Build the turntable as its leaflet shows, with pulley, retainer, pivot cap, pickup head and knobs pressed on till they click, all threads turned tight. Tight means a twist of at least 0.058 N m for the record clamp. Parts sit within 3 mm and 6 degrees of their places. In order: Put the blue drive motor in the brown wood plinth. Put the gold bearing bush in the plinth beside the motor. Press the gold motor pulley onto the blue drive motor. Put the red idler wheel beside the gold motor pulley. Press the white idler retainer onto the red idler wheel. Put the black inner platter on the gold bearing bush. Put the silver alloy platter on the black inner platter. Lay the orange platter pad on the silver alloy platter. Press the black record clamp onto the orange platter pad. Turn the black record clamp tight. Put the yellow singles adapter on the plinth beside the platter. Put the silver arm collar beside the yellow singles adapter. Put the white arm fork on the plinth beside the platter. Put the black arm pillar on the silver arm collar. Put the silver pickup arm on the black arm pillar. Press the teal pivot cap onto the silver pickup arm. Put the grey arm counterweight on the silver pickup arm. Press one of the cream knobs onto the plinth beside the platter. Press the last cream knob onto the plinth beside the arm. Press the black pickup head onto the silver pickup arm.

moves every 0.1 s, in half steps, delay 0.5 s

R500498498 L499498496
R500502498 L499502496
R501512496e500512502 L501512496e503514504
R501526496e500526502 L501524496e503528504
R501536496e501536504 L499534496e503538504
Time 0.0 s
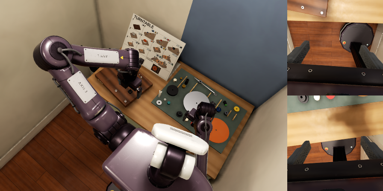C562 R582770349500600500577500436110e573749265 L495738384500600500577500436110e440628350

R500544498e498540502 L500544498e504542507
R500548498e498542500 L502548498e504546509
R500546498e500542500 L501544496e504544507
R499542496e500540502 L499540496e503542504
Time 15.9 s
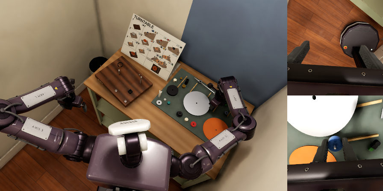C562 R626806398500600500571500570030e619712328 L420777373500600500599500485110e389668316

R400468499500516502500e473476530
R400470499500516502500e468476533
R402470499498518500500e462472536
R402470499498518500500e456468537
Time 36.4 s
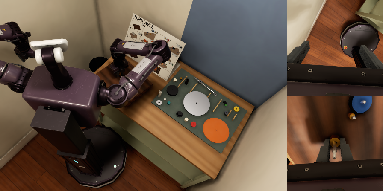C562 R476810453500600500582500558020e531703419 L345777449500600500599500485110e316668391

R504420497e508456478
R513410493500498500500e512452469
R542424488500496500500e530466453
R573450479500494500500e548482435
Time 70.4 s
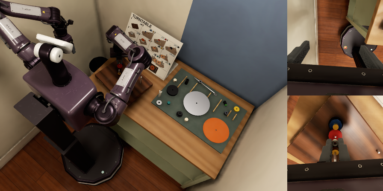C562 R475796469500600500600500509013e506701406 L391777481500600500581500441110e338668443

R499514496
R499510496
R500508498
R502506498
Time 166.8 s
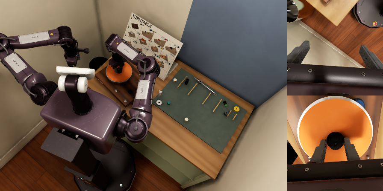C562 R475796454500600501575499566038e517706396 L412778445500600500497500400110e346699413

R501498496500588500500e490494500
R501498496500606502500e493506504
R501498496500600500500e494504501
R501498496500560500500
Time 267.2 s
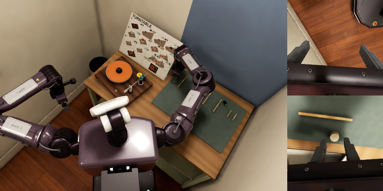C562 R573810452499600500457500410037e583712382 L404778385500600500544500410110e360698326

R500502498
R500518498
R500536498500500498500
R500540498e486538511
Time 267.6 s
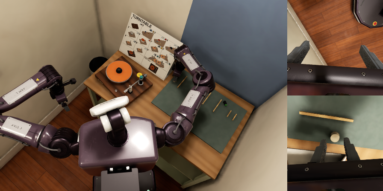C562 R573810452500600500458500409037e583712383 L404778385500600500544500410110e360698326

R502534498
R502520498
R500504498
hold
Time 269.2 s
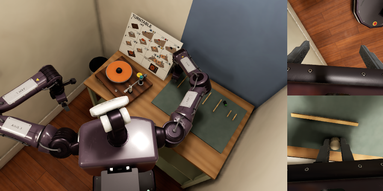C562 R573819452500600500458500409022e581718384 L404778385500600500544500410110e360698326

hold
hold
hold
hold
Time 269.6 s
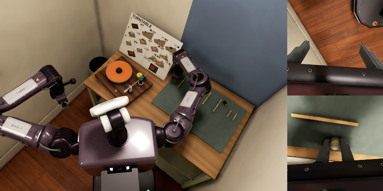C562 R573819452500600500458500409022e581718384 L404778385500600500544500410110e360698326

hold
hold
hold
R494472491500502500500
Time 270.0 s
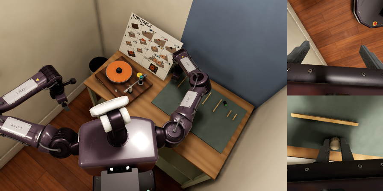C562 R573819452500600500458500409022e581718384 L404778385500600500544500410110e360698326

R482446483500504500500
R461438467500508500500
R439446451500512500500
R428450447500514500500
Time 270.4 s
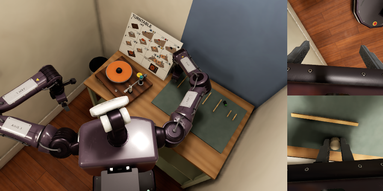C562 R573819452500600500458500409022e581718384 L404778385500600500544500410110e360698326

R422452448500516500500
R419454453498516500500e492472502
R416456457498514500500e483466507
R413456460500514502500e474462511
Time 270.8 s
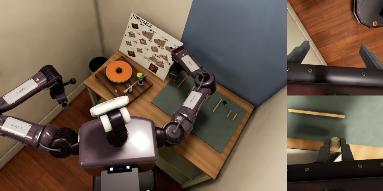C562 R567809447501600500454500411022e585713381 L404778385500600500544500410110e360698326

R413458460500514500500e468464514
R413458464498514500500e459464518
R410458469498514502500e451462520
R409460473500514500500e443460519
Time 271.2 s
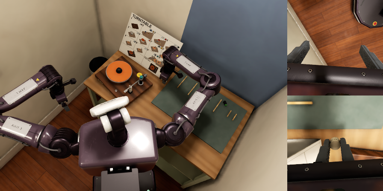C562 R550799437501600500444500417022e589708378 L404778385500600500544500410110e360698326

R408464475500514500500e437464521
R404476480500514500500e433480523
R403490482500512502500e428494526
R401504485500512502500e417490522
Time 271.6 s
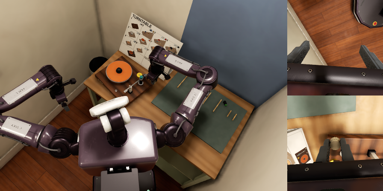C562 R530790429501600500435500424022e583700380 L404778385500600500544500410110e360698326

R402512487500512500500e411496522
R402518489500512500500e411512522
R404522490500512502500
R413534493500510502500
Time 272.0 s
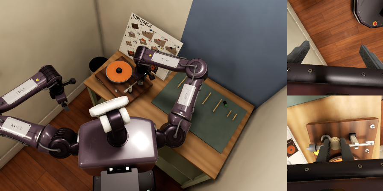C562 R509784425501600500428501431022e570692385 L404778385500600500544500410110e360698326

R428544496500508502500
R455546497
R479538498502502500500
R496520499
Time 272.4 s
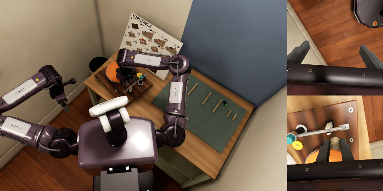C562 R487787423501600499421500438022e551692390 L403778385500600500544500410110e360698326

R502504498
hold
hold
hold
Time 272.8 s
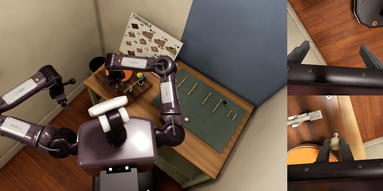C562 R473796422501600499419500442022e536699392 L403778385500600500544500410110e360698326

hold
hold
R504498497
hold
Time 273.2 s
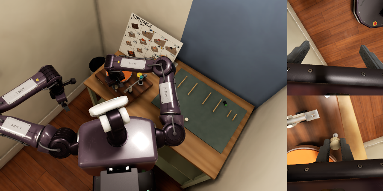C562 R472798422501600500418501442022e535701392 L404778385500600500544500410110e360698326

hold
hold
hold
R504502499
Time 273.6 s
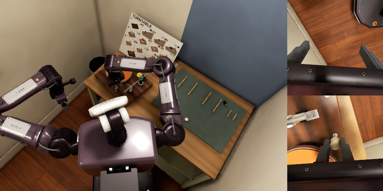C562 R472798422501600500418501442022e535701392 L403778385500600500544500410110e360698326

R500514502500500502500
R499528504
R498532502
R500528500
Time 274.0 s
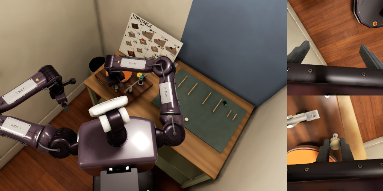C562 R472798422501600500418501442022e535701392 L403778385500600500544500410110e360698326

R504520497
R504514497
R504510497
R502510498
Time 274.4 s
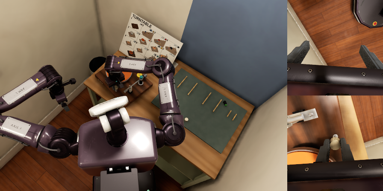C562 R472802423500600500418500442022e534703393 L404778385500600500544500410110e360698326

hold
hold
hold
hold
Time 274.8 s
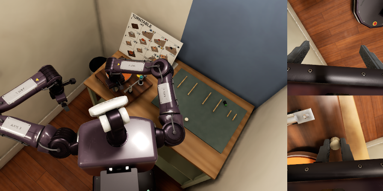C562 R472807423500600500418500442022e534706393 L403778385500600500544500410110e360698326

hold
R504508497
R504516497
R504520497
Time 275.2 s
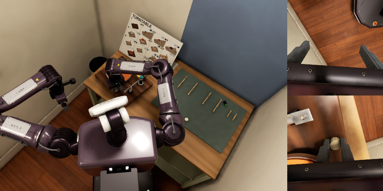C562 R472808423500600500418500442022e533707393 L403778385500600500544500410110e360698326

R504522497
R504524497
R504524497498500500500
hold
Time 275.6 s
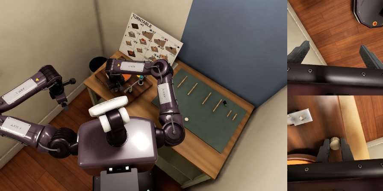C562 R472809423500600500418500442022e533707393 L403778385500600500544500410110e360698326

hold
hold
hold
hold
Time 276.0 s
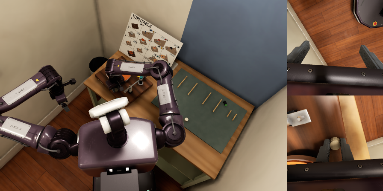C562 R472809423500600501418500443022e533708394 L404778384500600501544500410110e360698327

hold
hold
hold
hold
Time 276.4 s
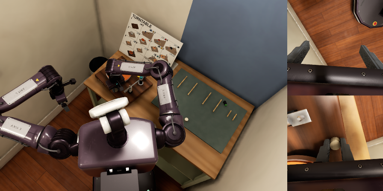C562 R472809423499600500418500443022e533708394 L404778384500600500544500410110e361698327

hold
hold
hold
hold
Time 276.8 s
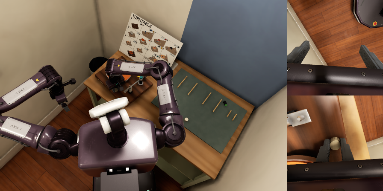C562 R472809423499600500418500443022e533708394 L404778384500600500544500410110e361698327

hold
hold
hold
hold
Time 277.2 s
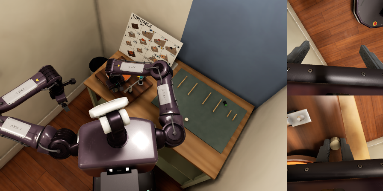C562 R472809423499600500418500443022e533708394 L404778384500600500544500410110e361698327

hold
hold
hold
hold
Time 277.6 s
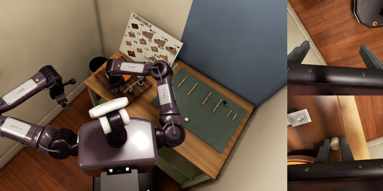C562 R472809423499600500418500443022e533708394 L404778384500600500544500410110e361698327

hold
hold
hold
hold
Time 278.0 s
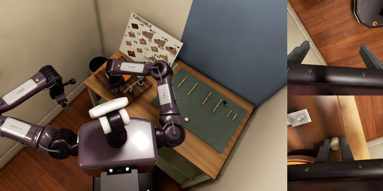C562 R472809423499600500418500443022e533708394 L404778384500600500544500410110e361698327

hold
hold
hold
hold
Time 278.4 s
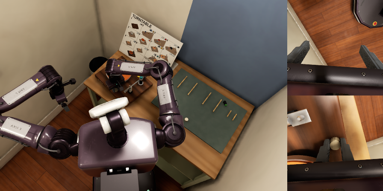C562 R472809423499600500418500443022e533708394 L404778384500600500544500410110e361698327

hold
hold
hold
hold
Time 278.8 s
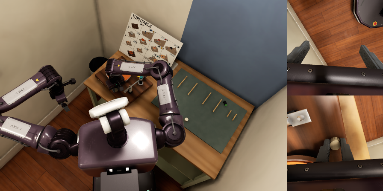C562 R472809423499600500418500443022e533708394 L404778384500600500544500410110e361698327

hold
hold
hold
hold
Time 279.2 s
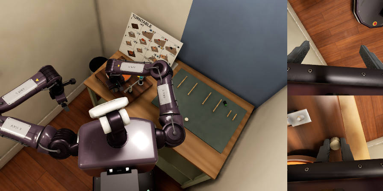C562 R472809423499600500418500443022e533708394 L404778384500600500544500410110e361698327

hold
hold
hold
hold
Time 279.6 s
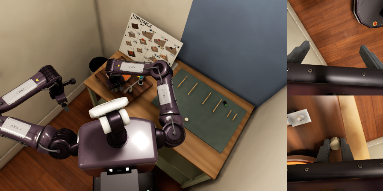C562 R472809423499600500418500443022e533708394 L404778384500600500544500410110e361698327

R504510497
R504500497500500500510
R504496497
hold
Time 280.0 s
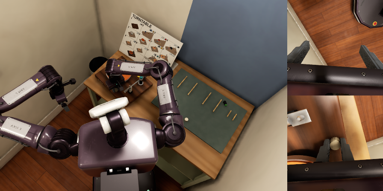C562 R472809423499600500418500443022e533708394 L404778384500600500544500410110e361698327

hold
hold
hold
R502496498
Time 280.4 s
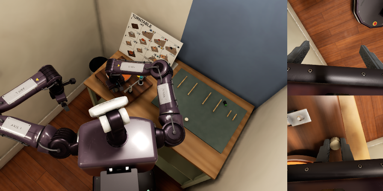C562 R472809423500600500418500443022e533708394 L403778385500600500544500410110e361698327

R502472498
R506442497500500500505
R518418497
R536412495e533446490
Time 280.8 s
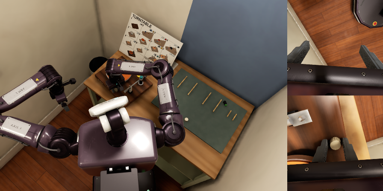C562 R472809423500600500418500443032e534708394 L404778385500600500544500410110e360698326

R564432492e555454489
R588458489e577470489
R602480490e587484487
R608494489e588492483
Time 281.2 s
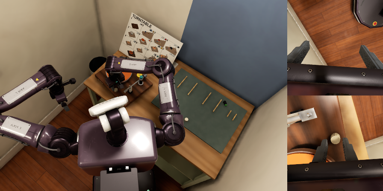C562 R473801423500600500418500443032e535704393 L403778385500600500544500410110e360698326

R608502487
R606508487
R604518488
R602524488
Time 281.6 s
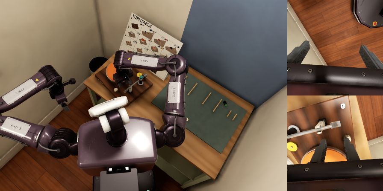C562 R487788421499600500418500443037e549694391 L403778385500600500544500410110e360698326

R602528490
R602530490500502500500e562514463
R602532488
R600530489
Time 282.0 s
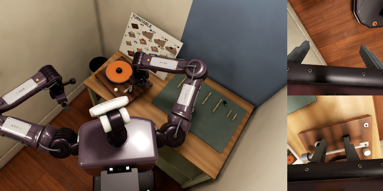C562 R510789419499600500418500443037e569693385 L404778385500600500544500410110e360698326

R602530488
R602532488e552536455
R600532489e548538454
R600532489500502498500e547544450
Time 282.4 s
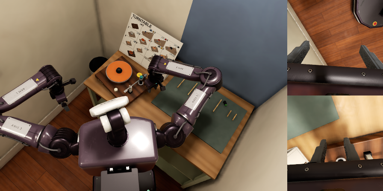C562 R533795417499600500418499443037e586696377 L404778385500600500544500410110e360699326

R596530489
R589528489
R569520490
R547514493e511520482
